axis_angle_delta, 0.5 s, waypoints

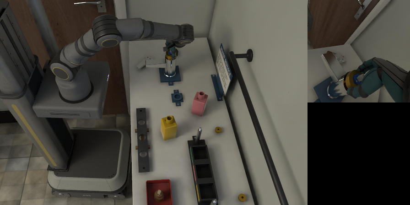R 469 191 143, 0 0 -100, -33 94 0, 41, tips 12 10 104, 18 64 105, 3 64 105. Base. Camera 428 -743 1007, -2 60 -80, 100 4 0

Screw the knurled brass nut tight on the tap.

position: -0.1 -0.1 0.0; rotation: 0.00 0.00 -1.00 64.0; gripper: 2.7; thumb: 0.2 2.1 -0.3; index: -0.1 -1.3 -0.2; middle: 0.0 -0.8 -0.2
base: 0.0 0.0 0.0
